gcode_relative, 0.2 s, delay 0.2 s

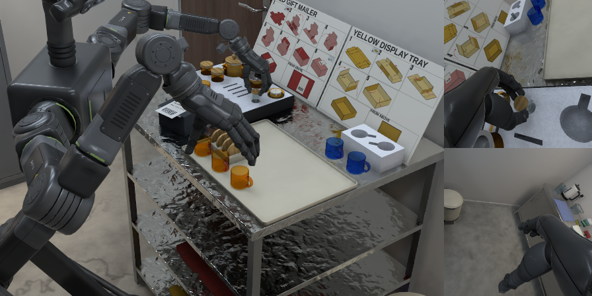R 428 -356 415, 0 0 -100, 100 0 0, 96, tips 15 -12 123, 21 106 124, 4 106 125, -13 107 122, -28 104 102. L 432 553 82, 2 -2 -100, -96 29 -3, 24, tips 15 -27 124, 24 -66 125, 6 -66 125, -10 -43 56, -22 -42 51. Base. Camera 550 -1325 1036, -10 84 -53, 99 12 0

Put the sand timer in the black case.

T2 G91 G1 X0.0 Y0.0 Z0.0 A0.0 B0.0 C0.0 S31.4
T2 M100 (thumb) -0.2 3.3 0.1
T2 M100 (index) 0.1 -1.9 0.1
T2 M100 (middle) 0.0 -1.9 0.2
